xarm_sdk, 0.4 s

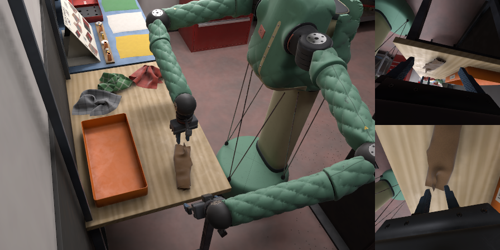R 638 276 930, 0 0 -100, 99 13 0, 34. L 667 601 938, 0 -67 -74, 100 0 0, 110. Base. Camera 966 1176 2011, -25 -65 -72, -95 31 5
right.set_servo_cartesian([637.7, 276.2, 929.9, 179.8, 0.0, 97.4])
right.set_gripper_position(259)
left.set_servo_cartesian([667.5, 601.4, 938.4, -180.0, 42.3, 89.7])
left.set_gripper_position(850)
base.move(0.0, 0.0, 0.0)

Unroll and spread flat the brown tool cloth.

right.set_servo_cartesian([626.7, 267.7, 918.2, 179.8, 0.1, 81.9])
left.set_servo_cartesian([667.5, 601.4, 938.4, -180.0, 42.2, 89.7])
